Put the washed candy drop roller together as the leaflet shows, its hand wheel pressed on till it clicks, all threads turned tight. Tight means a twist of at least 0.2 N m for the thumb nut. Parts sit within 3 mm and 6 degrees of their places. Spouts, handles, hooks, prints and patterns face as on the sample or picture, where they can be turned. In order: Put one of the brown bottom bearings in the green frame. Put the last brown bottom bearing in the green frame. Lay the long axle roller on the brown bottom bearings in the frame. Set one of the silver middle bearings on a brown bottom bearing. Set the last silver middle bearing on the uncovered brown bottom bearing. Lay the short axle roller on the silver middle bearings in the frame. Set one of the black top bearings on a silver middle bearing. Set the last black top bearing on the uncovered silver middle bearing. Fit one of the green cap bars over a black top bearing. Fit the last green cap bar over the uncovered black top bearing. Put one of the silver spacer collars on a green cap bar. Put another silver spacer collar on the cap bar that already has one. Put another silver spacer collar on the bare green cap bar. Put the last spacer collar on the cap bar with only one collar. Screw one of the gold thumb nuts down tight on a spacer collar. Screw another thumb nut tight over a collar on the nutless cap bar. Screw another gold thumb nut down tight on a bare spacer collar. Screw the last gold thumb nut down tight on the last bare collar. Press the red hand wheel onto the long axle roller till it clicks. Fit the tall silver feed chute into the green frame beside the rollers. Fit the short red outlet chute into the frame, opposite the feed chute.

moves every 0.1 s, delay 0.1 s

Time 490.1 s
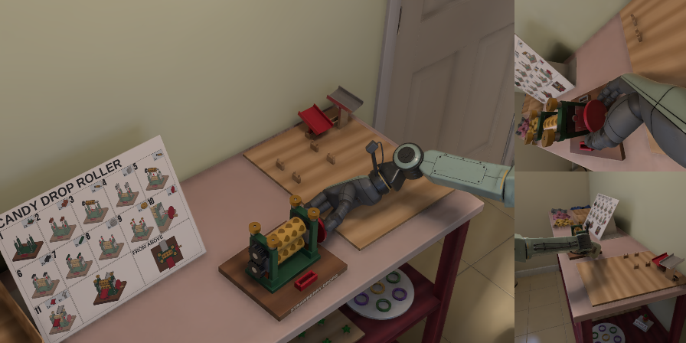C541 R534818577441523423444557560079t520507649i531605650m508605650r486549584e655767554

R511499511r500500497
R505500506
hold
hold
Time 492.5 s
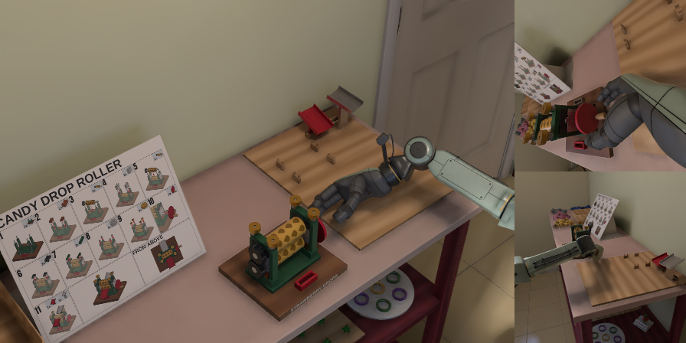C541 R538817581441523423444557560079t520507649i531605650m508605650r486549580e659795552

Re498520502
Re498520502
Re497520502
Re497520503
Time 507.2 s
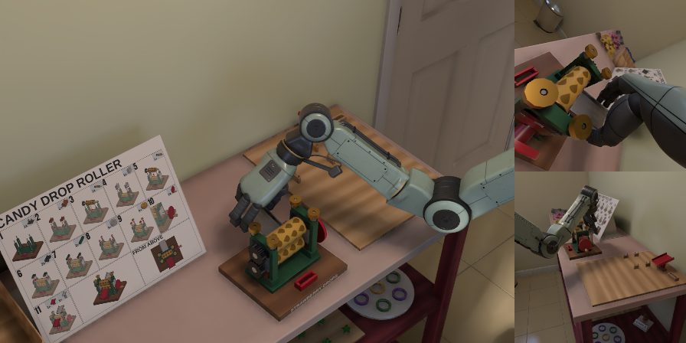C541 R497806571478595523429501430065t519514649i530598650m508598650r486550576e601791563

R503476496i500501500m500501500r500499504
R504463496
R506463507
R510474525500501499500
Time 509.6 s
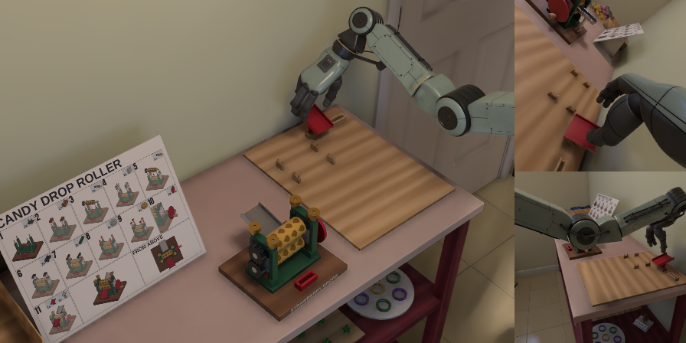C541 R536807675485597519422500438066t519514649i530599650m508599650r486549579e615762619

R502512507
R500506501
hold
hold
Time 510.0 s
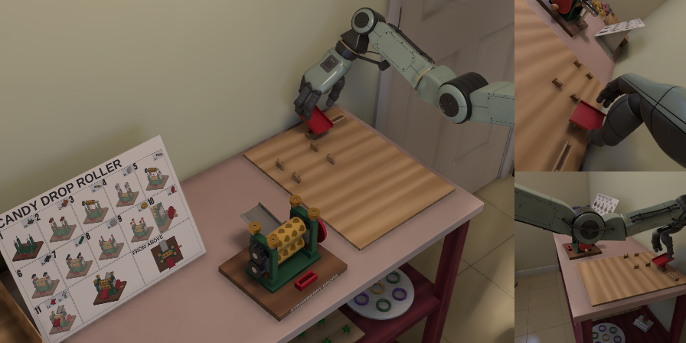C541 R537811678485597519421500439066t519514649i530599650m508599650r486549579e615761620

hold
hold
hold
hold
R499506500500499500500
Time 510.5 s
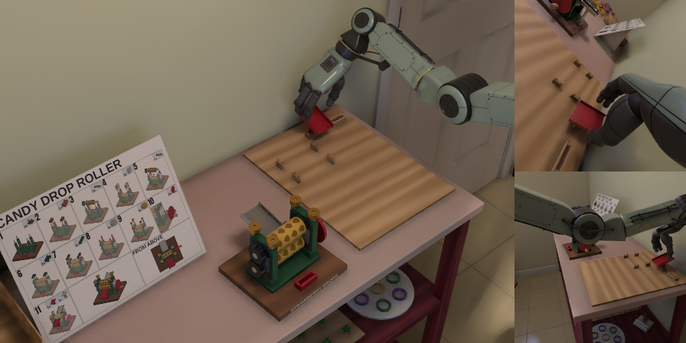C541 R537811678485597519421500439066t519514649i530599650m508599650r486549579e615761620

R499511500500498500500
R499513500
R499513500
R499512500
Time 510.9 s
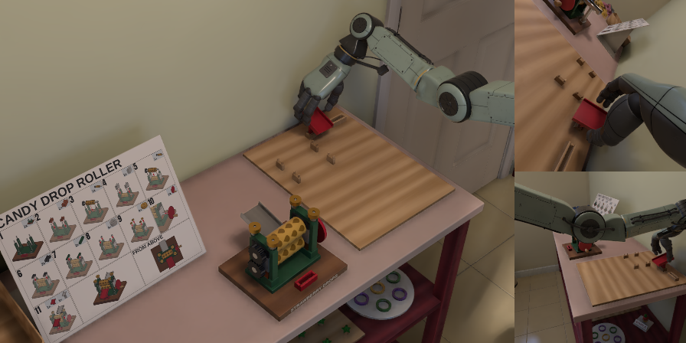C541 R536816678485597519422500437066t519514649i530599650m508599650r486549579e615760620

R500510500
R500505500
R500502500
hold
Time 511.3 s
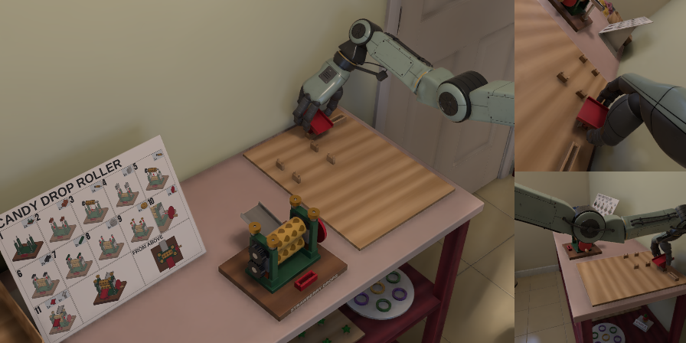C541 R536819678485597519422500437066t519514649i530599650m508599650r486549579e615760620

Rt500502500i500498500m500498500
Rt500505500i500495500m500495500
Rt500505500i500492500m500491500
Rt500504500i500495500m500495500
Rt500504500i500495500m500499500
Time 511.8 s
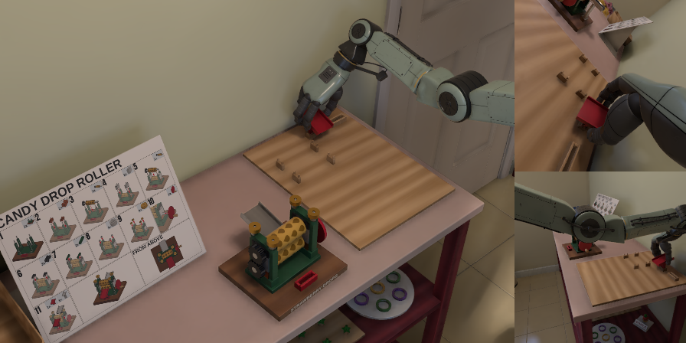C541 R536819678485597519422500437056t520518649i530593650m508593650r486549579e615760620

Rt500507499i500497500m500497499
Rt501523496i499490498m500489497r500500497
Rt503537490i498482496m499481494
R500499500t504540489i498480496m499479494r500500496
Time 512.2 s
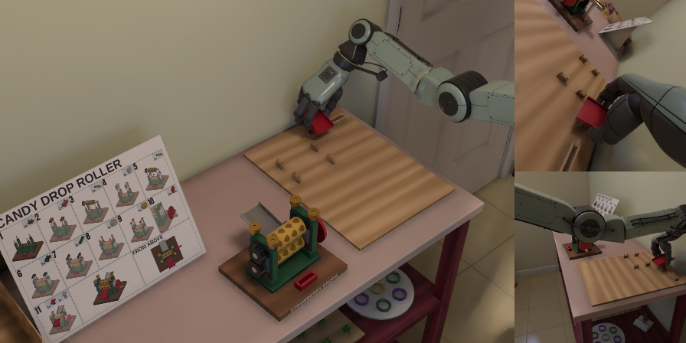C541 R536819678485597519422500437052t519520648i530592650m508592650r486549578e615760620

R500494500t504541488i498478495m499478493r500500497
R500489500r500500497
R500486500t503539489i499479496m500479494r500500497
R500484499t503536491i499481497m500481495r500501497
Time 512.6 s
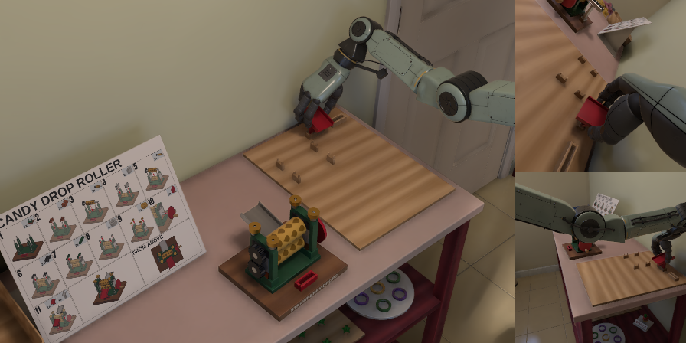C541 R536816678485597519422500437051t520521649i530591650m508591649r486549574e615760620

R500483497t502532492i499483497m500483495r500501497
R500483494t502528494i499485498m499485497r500501497
R501487485500499501500t501524495i499487498m499487497r500501497
R502491476500499502500t501522496i499489498m499488497
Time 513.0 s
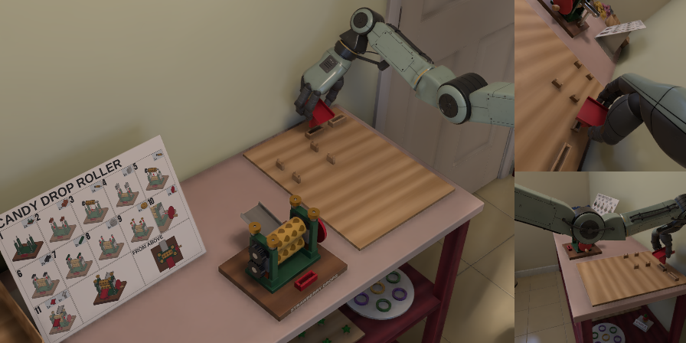C541 R536809677485597519422500437052t520520649i531591650m508592650r486550570e615764618

R503493472500499502500t501518497i499490498m500489497r500501498
R503492468500499503500t501520497r500501499
R503492464500500503500t502525495i499488498m500487497
R503491461501500503500t502531493i499485498m499485496
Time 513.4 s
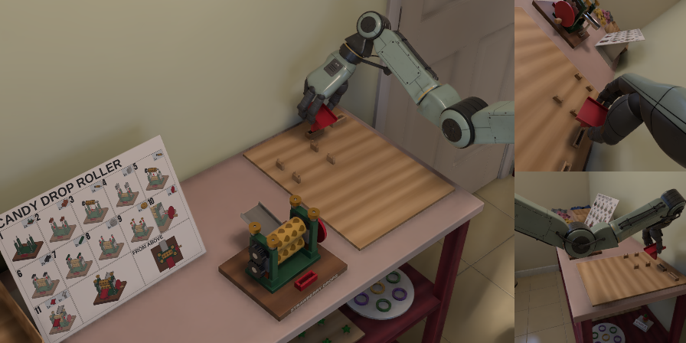C541 R537805663480596520423497436052t520519649i531591650m508591650r486551568e619779609

R503489457501499503500t502532492i499485497m499484495
R504488453500499503500t502532492i498484497
R504487451500499504500t502532493
R504486450500498504500
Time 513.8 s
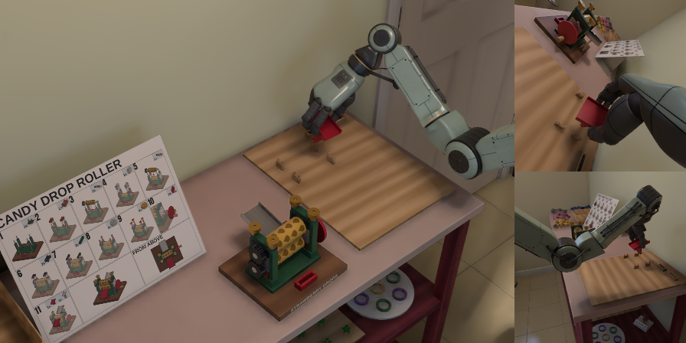C541 R539800644475594522424494436052t520520649i530591650m508591650r486551568e622791597

R503486450500498504500t502530493i499485497m500485496
R503487450500499504500t502529493i499486497m500486496
R504487450500499503500t502528494
R504487450500499503500t502527495i499487498m499487497
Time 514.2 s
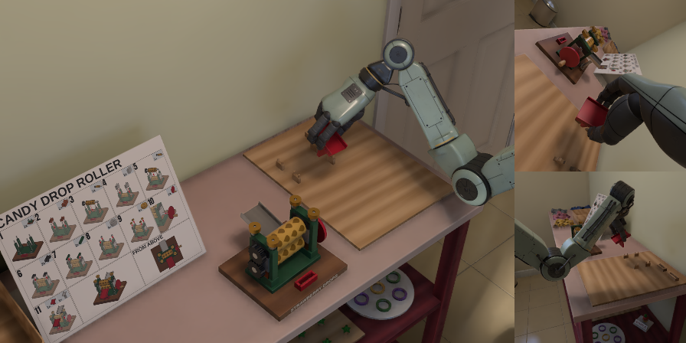C541 R541793621468592523425490434052t520520649i531591650m509591650r486551568e625799586

R503486450500499504500
R503486449500499504500
R504487449500499504500
R504487450500499504500
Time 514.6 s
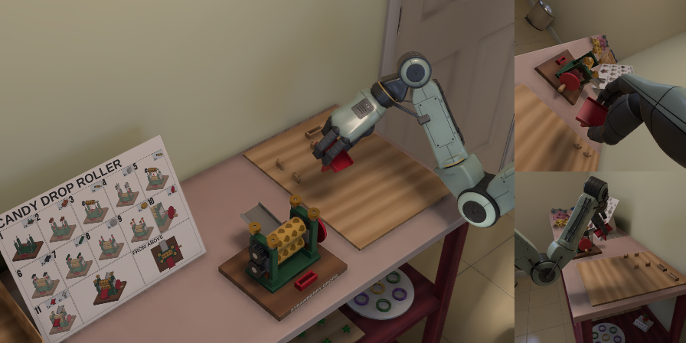C541 R542787599463590523427487433052t520520649i531591650m508591650r486551568e627804575

R503486451500498504500
R503486450500498504500
R504487450500499504500
R503488450500499503500
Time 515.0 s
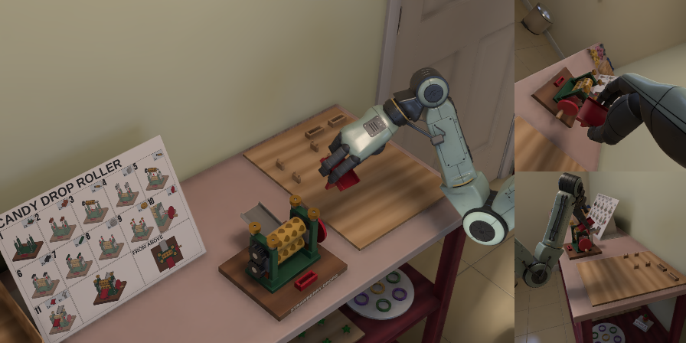C541 R544781576457587524429483432052t520520649i531591650m508591650r486551568e627807565

R498490450500499500500
R491494452499499496500
R480504457497498490500
R472516463496498486500
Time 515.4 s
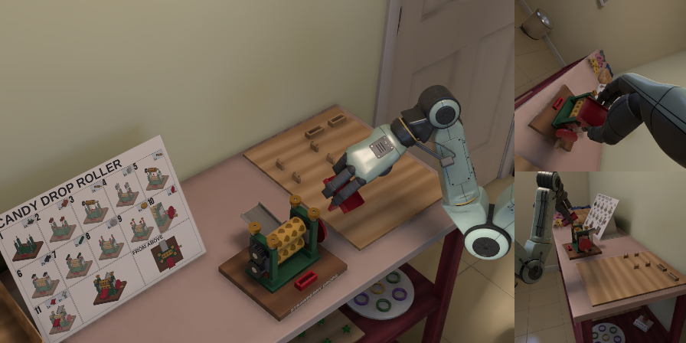C541 R542778554459588523429485431052t520520649i531591650m508591650r486551568e620805556

R474529471497499486500
R480539478498500489500
R484544482498500491500
R486545485498499493500
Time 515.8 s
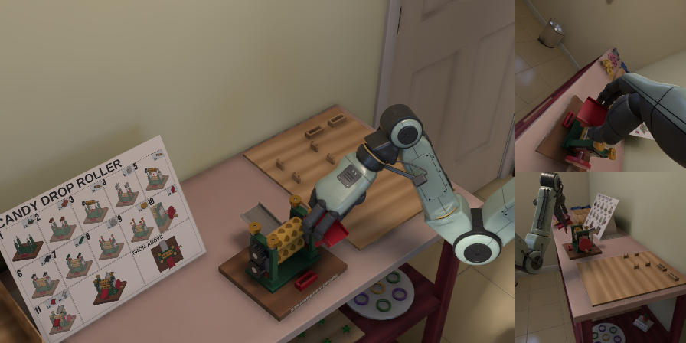C541 R532792542478596519427497431052t520520649i531591650m508591650r486551568e617804550

R488543494498499496500
R491538503
R492525509
R492513511t502526495i499487498
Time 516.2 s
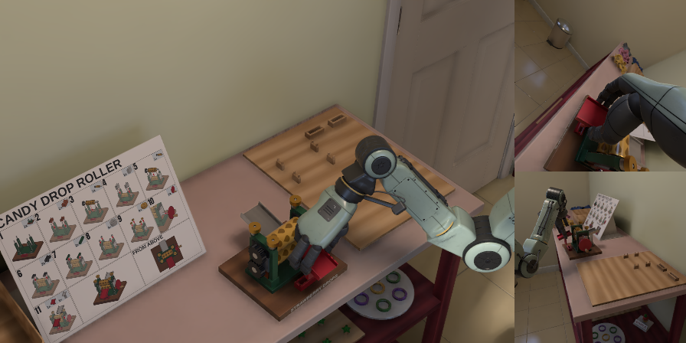C541 R527810539484597517428501431052t520520649i531591650m508591650r486551568e622807549

R494505508
hold
hold
hold
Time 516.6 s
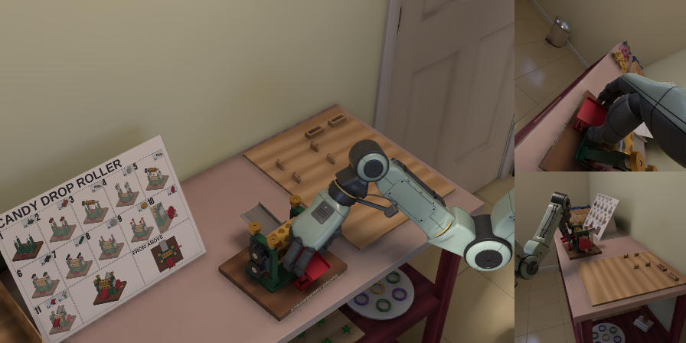C541 R525812542483597517428500431052t520520649i531591650m508591650r486551568e622807550

hold
hold
hold
R499503500501500499500
R499506500501500498500
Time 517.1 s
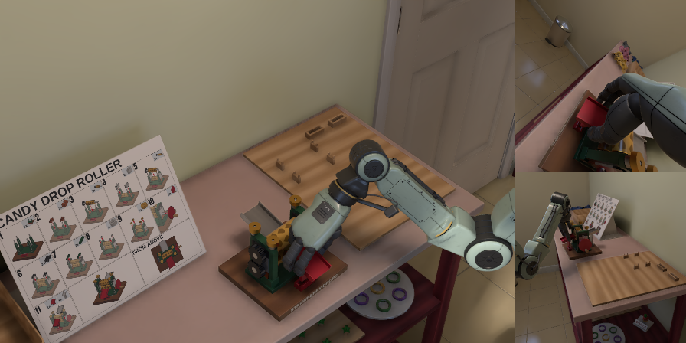C541 R525812542483597517428500431052t520520649i531591650m508591650r486551568e621807550

R499507500
R500506500
R501504500
hold
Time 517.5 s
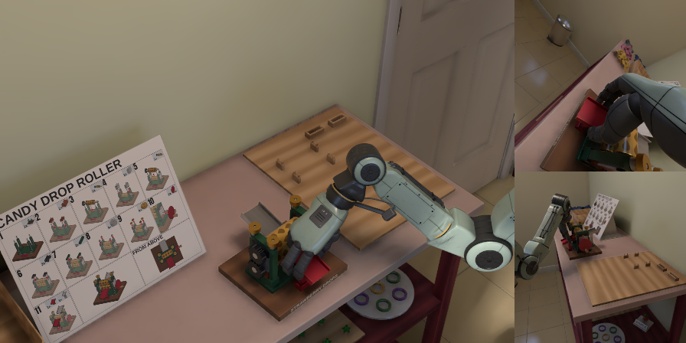C541 R525815542485597518428502431052t520520649i531591650m508591650r486551568e622807550

hold
hold
hold
R500502500
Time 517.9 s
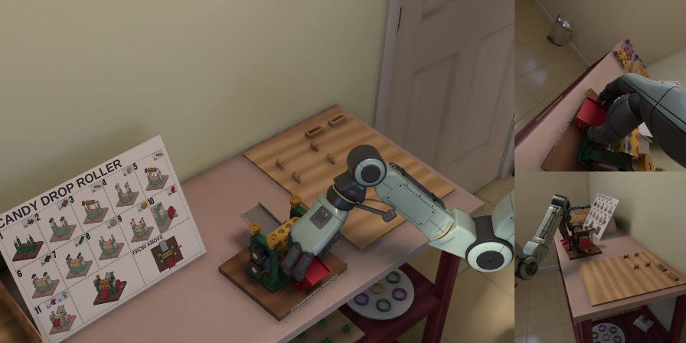C541 R525815542485597518428501431052t520520649i531591650m508591650r486551568e622807550

R500504500
R500505500
R500505500
hold
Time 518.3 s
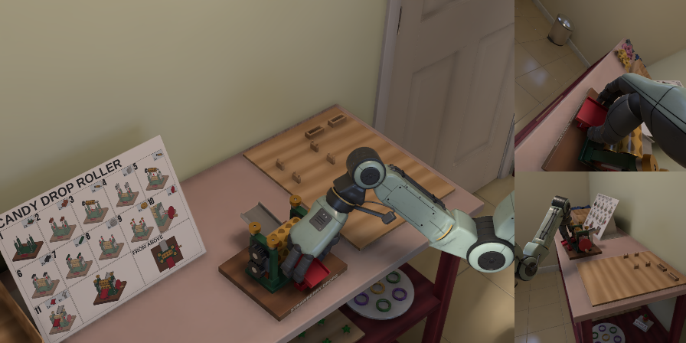C541 R525817542485597518428502431052t520520649i531591650m508591650r486551568e623807549

R501501500
hold
hold
R500501501t501520496i499490498m500490497
Rt500507499i500497499m500496499
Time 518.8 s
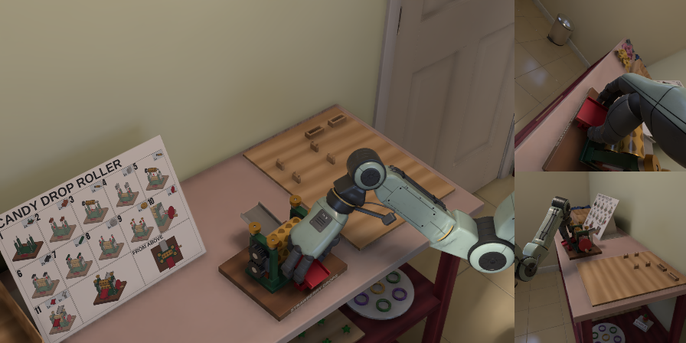C541 R525817542484597518428501431052t520520649i531591650m508591650r486551568e623808549

Rt500499500i500501500m500501500
hold
Rt500499500
Ri500501500m500501500
R500500500t500497500i500503500m500503500
Rt500494500i500506500m500506500r500499503
Rt500496500i500504500m500504500r500498507
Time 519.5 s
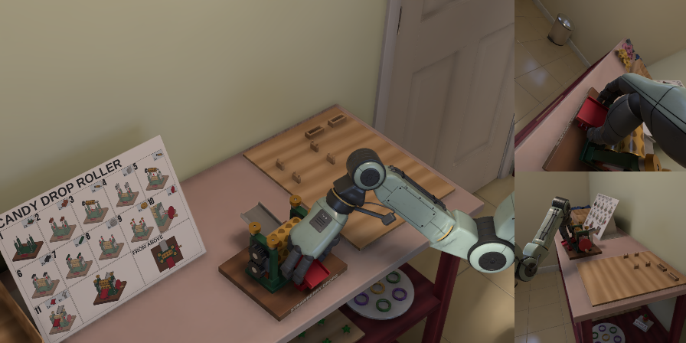C541 R525818542485597518428502431059t520516649i531595650m508595650r486551568e624808549

Rt500499500r500497508
R500498500r500498507
R501492499i500499500r500499505
R503486497r500500503
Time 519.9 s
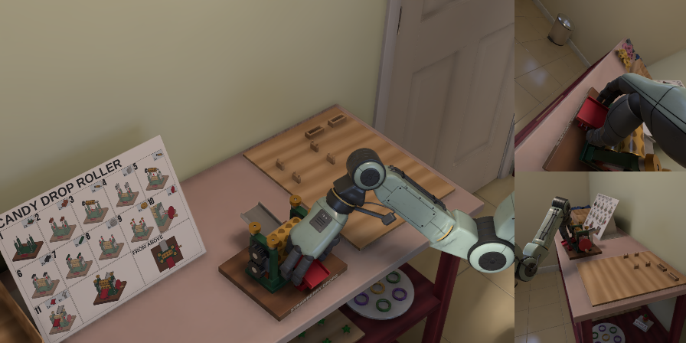C541 R525817542485597518428502431065t519514649i531598650m508598650r486548577e623807549

R507482492
R511479488r500500501
R510471489
R506466493
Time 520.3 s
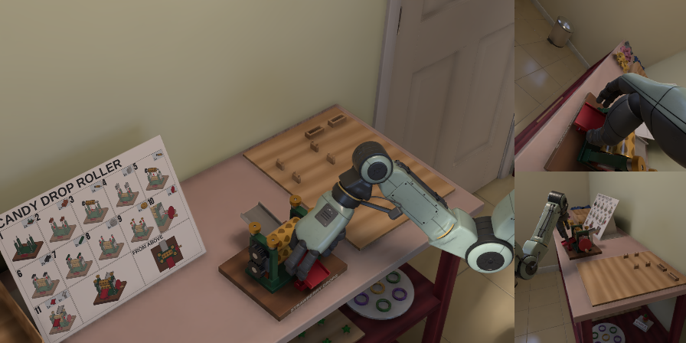C541 R529808538484597518428501431064t519514649i531597650m508598650r486548579e620806548

R502471497
R500480499
R500490500
hold
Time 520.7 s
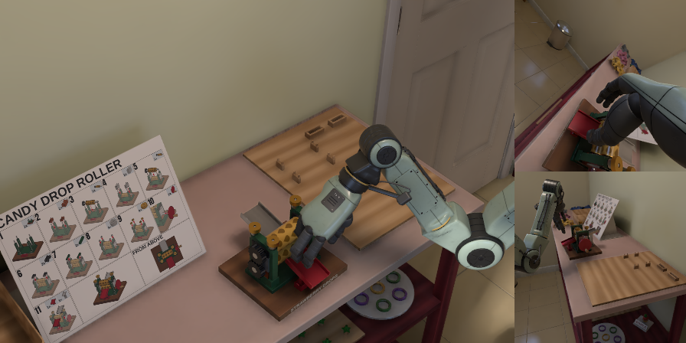C541 R530797537484597518428501431064t519514649i531597650m508598650r486548579e615803548

hold
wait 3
R500499500
hold
hold
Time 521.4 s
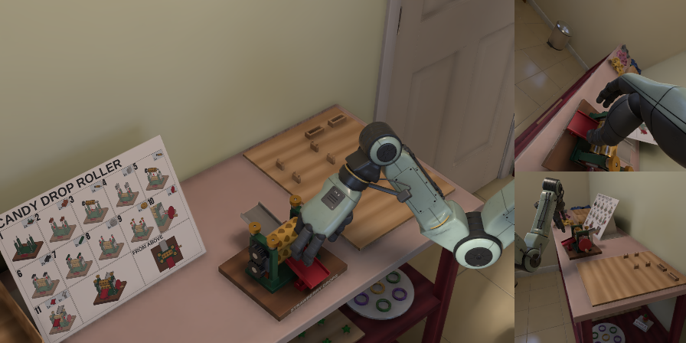C541 R530796537485597518428502431064t519514649i531597650m508598650r486548579e614803548

hold
hold
hold
hold
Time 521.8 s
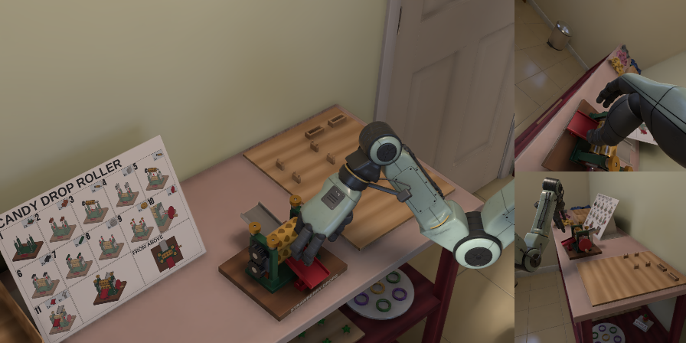C541 R530796537485597518428502431064t519514649i531597650m508598650r486548579e614803548

hold
hold
hold
hold
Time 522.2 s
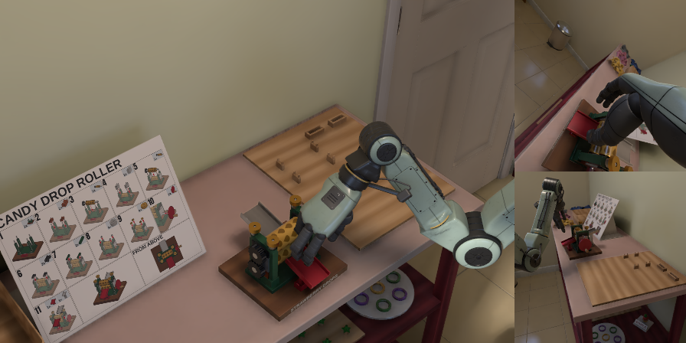C541 R530796537485597518428502431064t519514649i531597650m508598650r486548579e614803548

done
